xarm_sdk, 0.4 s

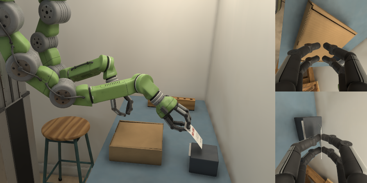R 727 -59 183, 76 -7 -64, 64 -6 77, 0, tips 18 -5 145, 18 7 145, -18 6 146, -18 -5 145. L 449 76 152, 43 -20 -88, 83 48 29, 5, tips 19 12 145, 18 -9 144, -18 -11 144, -18 10 144. Base. Camera 640 -1012 670, -12 93 -35, 99 13 3
right.set_servo_cartesian([727.0, -58.7, 183.0, 129.9, -0.1, 84.5])
right.set_gripper_position(0)
right.move_thumb(18.3, -4.9, 145.4)
right.move_index(18.4, 6.7, 145.3)
right.move_middle(-18.4, 6.1, 145.9)
right.move_ring(-18.4, -5.3, 145.1)
left.set_servo_cartesian([449.4, 76.2, 151.9, 161.7, 21.9, 113.1])
left.set_gripper_position(35)
left.move_thumb(18.7, 11.9, 144.6)
left.move_index(18.4, -9.4, 144.1)
left.move_middle(-18.4, -10.9, 143.8)
left.move_ring(-18.4, 10.5, 143.8)
base.move(0.0, 0.0, 0.0)

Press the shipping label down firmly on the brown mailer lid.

right.set_servo_cartesian([653.4, -44.6, 204.7, 128.0, -0.1, 86.4])
right.move_thumb(18.3, 2.4, 141.2)
right.move_index(18.4, -6.5, 138.7)
right.move_middle(-18.4, -9.0, 138.0)
right.move_ring(-18.4, 7.7, 138.3)
left.set_servo_cartesian([487.4, 90.4, 165.3, 176.2, 27.9, 130.4])
left.set_gripper_position(95)
left.move_thumb(18.7, 14.9, 146.6)
left.move_index(18.4, -15.4, 147.1)
left.move_middle(-18.4, -14.9, 146.8)
left.move_ring(-18.4, 15.5, 146.8)
base.move(0.1, 0.0, 0.0)
